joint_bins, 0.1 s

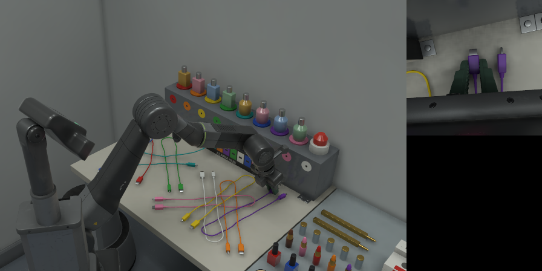R joints 74 47 63 7 47 -15, 211 -675 16, 20 -36 -91, -88 -47 0, 15. Torso joints 333. Base. Camera -969 -167 1068, 81 -18 -55, -20 -98 2

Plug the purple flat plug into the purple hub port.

128 126 129 128 129 129 0 128 128 128 128
